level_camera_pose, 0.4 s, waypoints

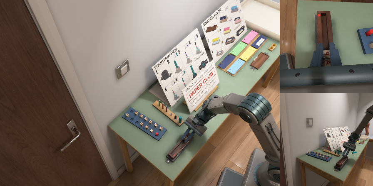R 151 1315 624, -56 72 -41, -72 -17 68, 13. Base. Camera 1389, -6 81 58, 100 7 0
R538829406444572459428483568013 B500500500

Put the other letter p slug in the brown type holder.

R538830406448573456427490568000
